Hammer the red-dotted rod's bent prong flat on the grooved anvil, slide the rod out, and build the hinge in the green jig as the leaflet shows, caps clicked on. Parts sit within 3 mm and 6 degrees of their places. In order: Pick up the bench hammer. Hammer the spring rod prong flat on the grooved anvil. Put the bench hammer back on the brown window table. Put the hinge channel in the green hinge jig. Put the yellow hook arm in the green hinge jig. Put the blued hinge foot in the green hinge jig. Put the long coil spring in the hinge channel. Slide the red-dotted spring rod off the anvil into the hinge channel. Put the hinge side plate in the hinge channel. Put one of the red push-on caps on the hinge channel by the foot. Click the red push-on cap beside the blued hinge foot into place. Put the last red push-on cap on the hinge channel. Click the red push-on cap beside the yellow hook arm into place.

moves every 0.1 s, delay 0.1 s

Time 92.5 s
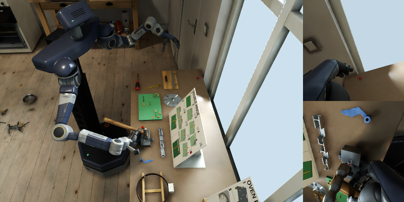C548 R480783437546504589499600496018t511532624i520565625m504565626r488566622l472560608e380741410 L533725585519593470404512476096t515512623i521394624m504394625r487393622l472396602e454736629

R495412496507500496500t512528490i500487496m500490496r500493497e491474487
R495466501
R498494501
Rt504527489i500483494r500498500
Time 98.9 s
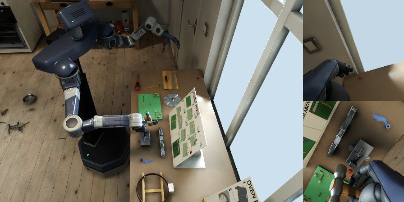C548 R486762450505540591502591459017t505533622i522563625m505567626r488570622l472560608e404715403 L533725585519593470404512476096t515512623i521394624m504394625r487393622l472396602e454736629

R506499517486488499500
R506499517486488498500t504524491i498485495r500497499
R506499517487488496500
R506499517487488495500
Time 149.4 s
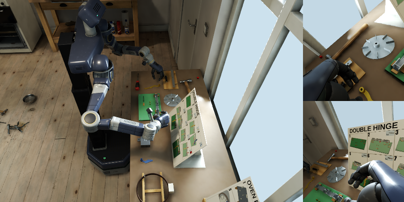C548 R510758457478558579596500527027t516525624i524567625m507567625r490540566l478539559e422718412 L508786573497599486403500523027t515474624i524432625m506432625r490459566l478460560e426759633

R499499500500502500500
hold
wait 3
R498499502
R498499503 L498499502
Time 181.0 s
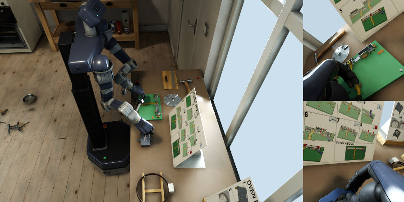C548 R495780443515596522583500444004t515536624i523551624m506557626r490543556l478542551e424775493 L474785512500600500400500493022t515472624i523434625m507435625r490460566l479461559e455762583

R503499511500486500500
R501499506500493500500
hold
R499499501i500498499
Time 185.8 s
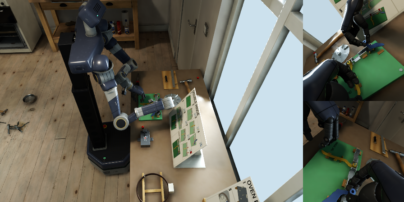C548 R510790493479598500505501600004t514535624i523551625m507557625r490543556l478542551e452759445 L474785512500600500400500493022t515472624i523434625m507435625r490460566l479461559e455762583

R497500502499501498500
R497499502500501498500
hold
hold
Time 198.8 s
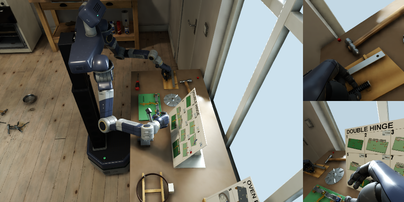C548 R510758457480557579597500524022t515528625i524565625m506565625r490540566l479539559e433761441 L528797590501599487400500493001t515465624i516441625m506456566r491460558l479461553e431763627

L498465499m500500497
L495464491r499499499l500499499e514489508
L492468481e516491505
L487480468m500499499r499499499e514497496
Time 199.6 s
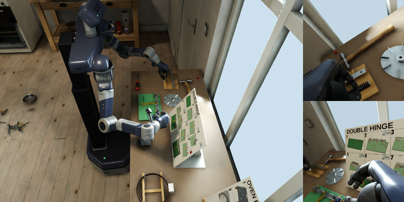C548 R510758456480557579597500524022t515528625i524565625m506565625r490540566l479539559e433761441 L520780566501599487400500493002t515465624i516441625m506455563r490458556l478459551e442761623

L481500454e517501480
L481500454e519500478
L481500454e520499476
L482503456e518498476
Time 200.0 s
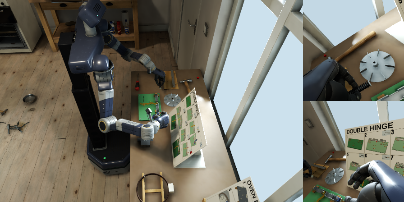C548 R510759457480557579597500524022t515528625i524565625m506565625r490540566l479539559e433761441 L513780547501599487400500493002t515465624i516441625m506455563r490458556l478459551e448761616

L484507461
L489516473
L493524486
L496525495
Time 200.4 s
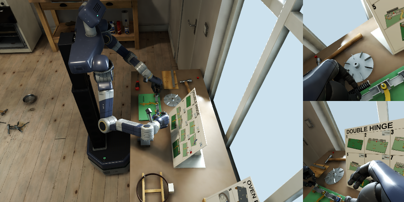C548 R510759456480557580597500524022t515528625i524565625m506565625r490540566l479539559e433761441 L508786532501599487400500493002t515465624i516441625m506455563r490458556l478459551e453761607

L498520500
L499511501
hold
hold
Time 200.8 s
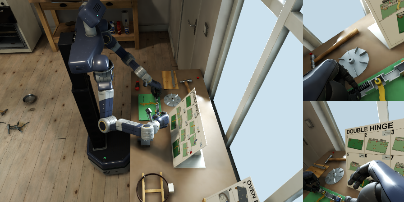C548 R510759456480557580597500524022t515528625i524565625m506565625r490540566l479539559e433761441 L507793531501599487400500493002t515465624i516441625m506455563r490458556l478459551e449764606

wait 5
L499499501
hold
hold
L499500501500499500500
L499501501500498500500
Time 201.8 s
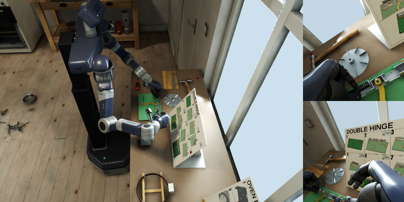C548 R510759456480557579597500524022t515528625i524565625m506565625r490540566l479539559e433761441 L507793531501599487400500493002t515465624i516441625m506455563r490458556l478459551e449764606

L499502501
L499503501500499500500
L499505501e501499501
L499505501
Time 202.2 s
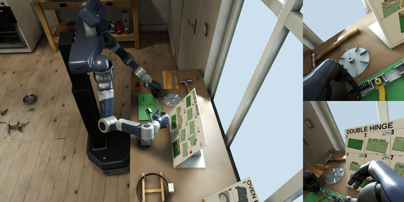C548 R510759456480557579597500524022t515528625i524565625m506565625r490540566l479539559e433761441 L507794531501599487400500490002t515465624i516441625m506455563r490458556l478459551e449764606

L499502501
hold
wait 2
L499502501
L499505501
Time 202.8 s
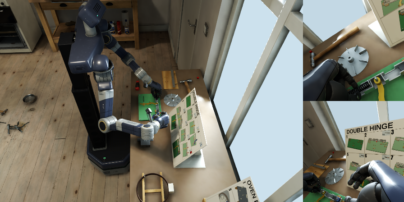C548 R510759456480557580597500524022t515528625i524565625m506565625r490540566l479539559e433761441 L507796531501599487400500490002t515465624i516441625m506455563r490458556l478459551e449764606

L499506501
L499506501
hold
hold
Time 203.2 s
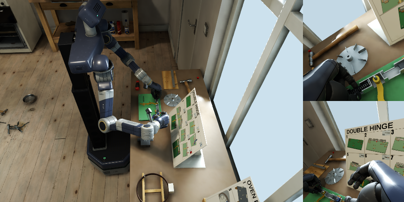C548 R510759456480557579597500524022t515528625i524565625m506565625r490540566l479539559e433761441 L507798531501599487400500491002t515465624i516441625m506455563r490458556l478459551e448765606

hold
Lt501495499i501506498r500499500
Lt500501500i500501500r500500499
Lt500501500i500498500r500501500
Lt500502500i500497500r500501500
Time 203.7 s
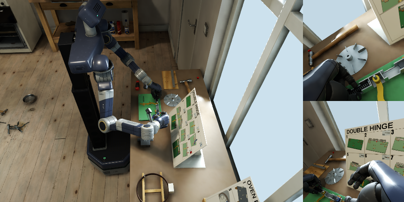C548 R510759456480557579597500524022t515528625i524565625m506565625r490540566l479539559e433761441 L507798532501599487400500490003t516466624i516441625m506455563r490458556l478459551e447765606

Lt500502500i500497500
Lr500499500
Lt500502500i499498500m500500502r500500503l500501502
Lm500499504r500501504l500501505
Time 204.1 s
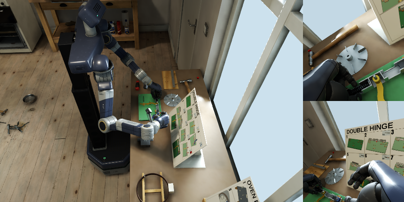C548 R510759456480557579597500524022t515528625i524565625m506565625r490540566l479539559e433761441 L507798532501599487400500490007t515468624i516438625m506455563r490459556l478459551e447765606

Lm500501505r500501507l500501504
Lt500501500m500501508
Lr500501503l500500502
Lm500499503r500500502
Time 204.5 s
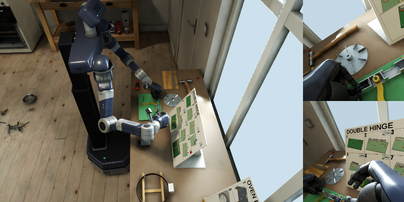C548 R510759456480557579597500524022t515528625i524565625m506565625r490540566l479539559e433761441 L507798532501599487400500490008t515469624i515436625m506456569r490460563l478460555e447765606

Lm500500502r500500502
L499494501l501500502
L499483501r500500502
L499471500m500500501r500500501
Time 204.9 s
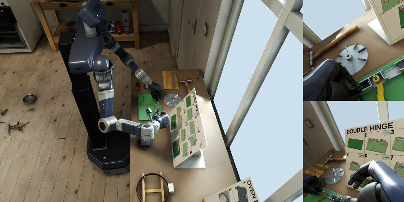C548 R510759456480557579597500524022t515528625i524565625m506565625r490540566l479539559e433761441 L507797532501599487400500490009t515470624i515436625m506456573r490460565l478460557e448765606

L498462500l500500501e520489497
L498462501e521487497
L499469501e517489496
L499480500l500501501e511492497
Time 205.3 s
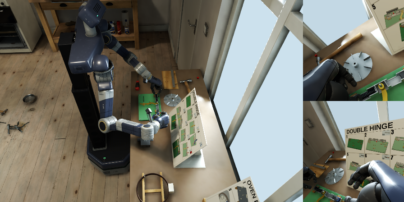C548 R510759456480557580597500524022t515528625i524565625m506565625r490540566l479539559e433761441 L507783532501599487400500490009t515470624i515436625m507456574r490460566l479460559e455761605

L499491500
hold
hold
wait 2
B500500497
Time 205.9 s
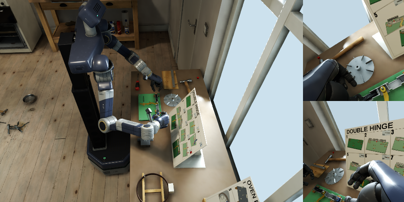C548 R510759456480557579597500524022t515528625i524565625m506565625r490540566l479539559e433761441 L507778531501599487400500490009t515470624i515436625m507456574r490460566l478461560e457759605

B499500487
B498499472
B497499459
B496499448
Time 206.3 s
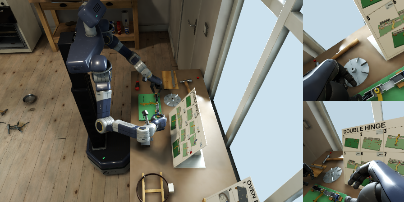C548 R505758450485558580598500519022t515528625i524565625m506565625r490540566l479539559e428761439 L507778525500599487400500496009t515470624i515436625m507456574r490460566l478461560e460759602

B496498438
B496498432
B495498429
B495499429
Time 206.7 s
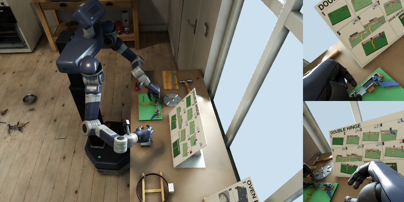C548 R485759430501557582600500499022t515528625i524565625m506565625r490540566l479539559e409761435 L501778504498599487401500516009t515470624i515436625m507456574r490460566l478461560e470759589

L499499502 B495499432
B496498438
B496498446
B497499457
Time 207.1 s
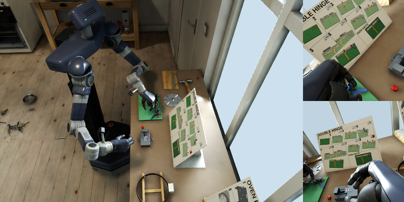C548 R461758415517557580598500479022t515528625i524565625m506565625r490540566l479539559e386761434 L491778483495599488406500535009t515470624i515436625m507456574r490460566l478461560e478759573

B498500471
B499500486
hold
hold
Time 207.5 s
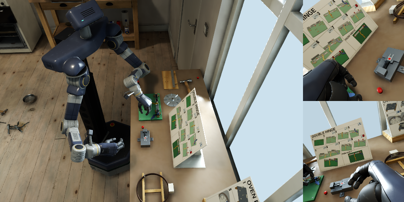C548 R451758410523557578596500472022t515528625i524565625m506565625r490540566l479539559e376761436 L486778477494599488409500542009t515470624i515436625m507456574r490460566l478461560e480759565

hold
hold
hold
hold
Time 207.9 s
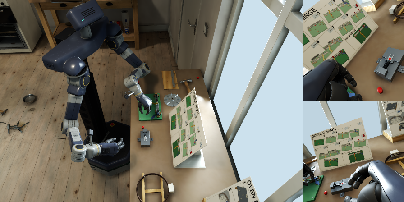C548 R451759410523557579596500472022t515528625i524565625m506565625r490540566l479539559e376761436 L486778476494599488409500542009t515470624i515436625m507456574r490460566l478461560e480759565

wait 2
Rt500495501i500507502m500496497
Rt500482502i498518502m499484484
Rt500469500i495531500m499480468
Rt500467498i492531497m500483460
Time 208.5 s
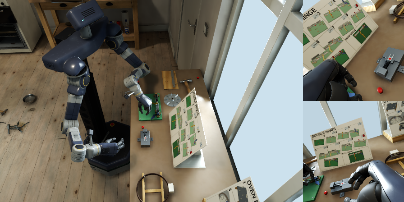C548 R451759410523557579596500472028t515523626i524573627m506559620r490540566l479539559e376761436 L486778477494599488409500542009t515470624i515436625m507456574r490460566l478461560e480759565

Rt500477497i495519497m501496470
Rt500487497i496510497m501499485
Rm501499494
Rm500499496
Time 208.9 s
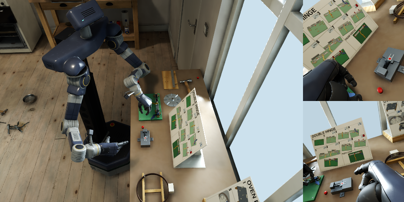C548 R451758410523557579596500472069t515490624i517603625m506544579r490540566l479539559e376761436 L486778477494599488409500542009t515470624i515436625m507456574r490460566l478461560e480759565

hold
Rm500501498
hold
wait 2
R505502505497499501500t500505501i500496501 L503498513498500501500
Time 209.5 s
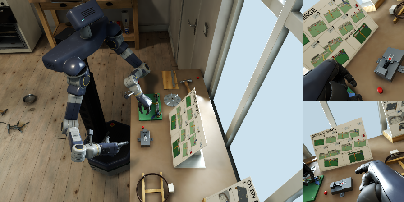C548 R451759410523557579596500472072t515488623i515605624m506544574r490540566l479539559e376761436 L486778477494599488409500542009t515470624i515436625m507456574r490460566l478461560e480759565

R512505510493497502500t500516502i500484502 L508495526495500502500
R518508515489495502500t500517501i500483501 L512493538493500504500
R522510518486494503500t500514500i500486500 L514493546492501505500
R524511519485494504500t500511500i500489500 L515492550491501505500e446524541
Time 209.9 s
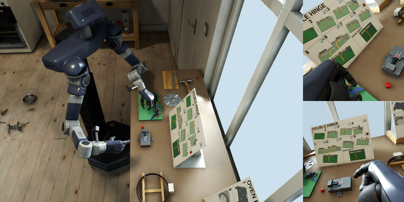C548 R457762414517567572597499477048t515503624i515589625m506544574r490540566l479539559e378762436 L490776489490598480409499542009t515470624i515436625m507456574r490460566l478461560e475763576

R525512518485494503500t500515500i500487500 L515491551490500505500e427527522
R525513518485494502500t500515500i500487500 L516491551490500504500e427521505
R525513519484493502500t500511500i500488500 L516491551491500504500
R526512519484493502500t500509500i500490500 L517491551491500504500
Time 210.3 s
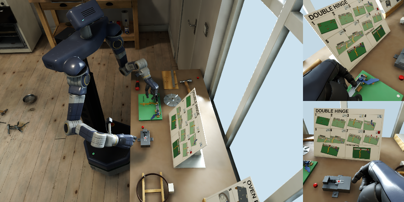C548 R468768422508583556599499487025t515519624i515574625m506544574r490540566l479539559e382762435 L496772510483592465410500543009t515470624i515436625m507456574r490460566l478461560e446774587

R526513519484494501500t500507500i500496500 L517492552491501505500
R525513520484494501500t500502500i499497500e510499496 L517493552491501505500
R525512520484494501500t500499500e510498495 L516493552491500505500
R523512519485494500500t500503499i500494499m500500499r500500499e512498496 L516492552491500505500e509495524
